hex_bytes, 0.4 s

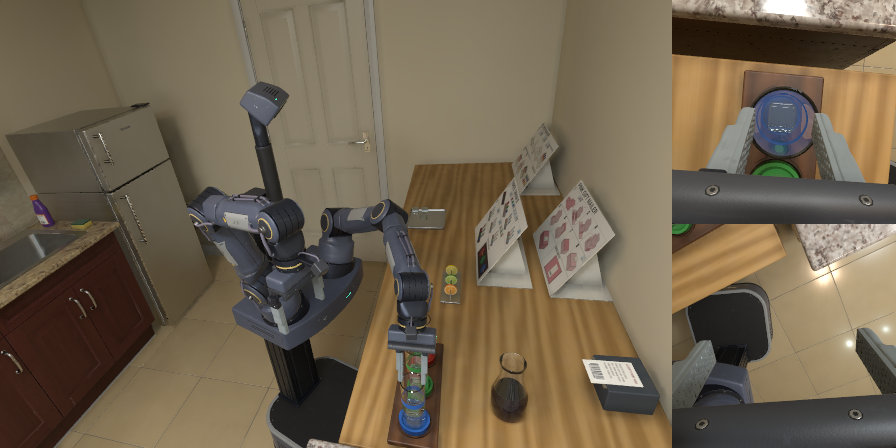R -149 558 652, 0 100 0, -59 0 -81, 110. L 78 802 653, -10 91 -39, -96 0 27, 44. Base. Camera 991, -6 48 88, 99 13 0

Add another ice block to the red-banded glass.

8008008008008008000005D381D5D78437DD694A2C800800800
